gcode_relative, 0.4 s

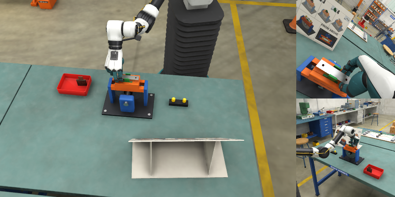R 602 -550 1055, 1 5 -100, 96 -27 0, 23, tips 15 27 125, 24 64 126, 6 65 125, -10 43 56, -22 42 51. Base. Camera 1425 -546 1946, -60 10 -79, 15 99 0

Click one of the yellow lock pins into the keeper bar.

G91 G1 X3.7 Y14.7 Z32.1 A-0.2 B0.1 C0.0 S33.4
M100 (thumb) -0.1 -3.3 -0.1
M100 (index) 0.0 4.5 0.0
M100 (middle) 0.0 4.9 0.2
M100 (ring) 0.4 -1.8 6.1
M100 (little) 0.3 -2.2 3.7
